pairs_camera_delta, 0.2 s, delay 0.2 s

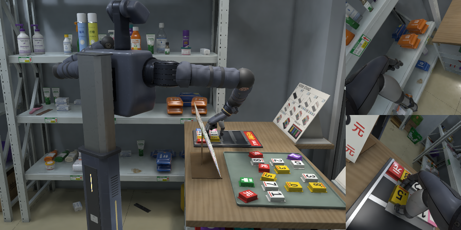R 226 116 1650, 0 96 28, -100 -1 3, 42, tips 16 19 124, 24 76 125, 7 77 125, -10 42 56, -22 41 51. L -287 -234 1819, 0 97 26, -58 21 -79, 96, tips 15 12 123, 21 -106 124, 4 -106 125, -12 -107 122, -28 -104 102. Base. Camera 571, 0 -97 -26

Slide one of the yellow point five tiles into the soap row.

R: position x=+6 y=-21 z=-14 rotation rx=-0.1 ry=-0.5 rz=-0.2 grip=+3 thumb thumb_x=+0 thumb_y=-3 thumb_z=+0 index index_x=+0 index_y=+3 index_z=+0 middle middle_x=+0 middle_y=+2 middle_z=+0 ring ring_x=+0 ring_y=+0 ring_z=+0 little little_x=+1 little_y=-1 little_z=+1 | L: position x=+0 y=+0 z=+0 | base forward=+0 left=+0 turn_left=+0.0
